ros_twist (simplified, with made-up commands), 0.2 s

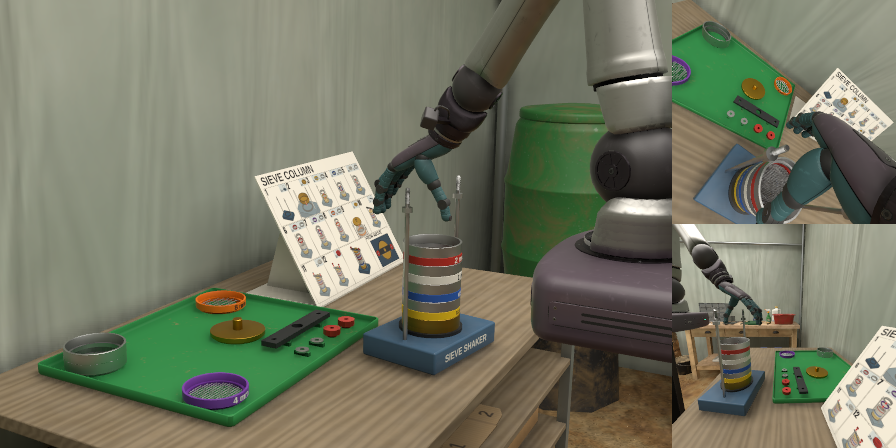R 442 -164 261, -3 -3 -100, 99 -11 -3, 96, tips 15 -18 120, 21 112 121, 4 113 122, -12 113 119, -28 110 98. Base. Camera -113 1058 551, 48 -84 -23, -87 -50 0

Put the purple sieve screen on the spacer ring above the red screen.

twist: {linear: {x: 0.107, y: 0.190, z: -0.020}, angular: {x: 0.03, y: -0.04, z: 0.39}}
gripper: {position: 0.096}
thumb: {thumb_x: 0.000, thumb_y: 0.000, thumb_z: 0.000}
index: {index_x: 0.000, index_y: 0.000, index_z: 0.000}
middle: {middle_x: 0.000, middle_y: 0.000, middle_z: 0.000}
ring: {ring_x: 0.000, ring_y: 0.000, ring_z: 0.000}
little: {little_x: 0.000, little_y: 0.000, little_z: 0.000}
cmd_vel: {linear: {x: 0.000, y: 0.000}, angular: {z: 0.00}}
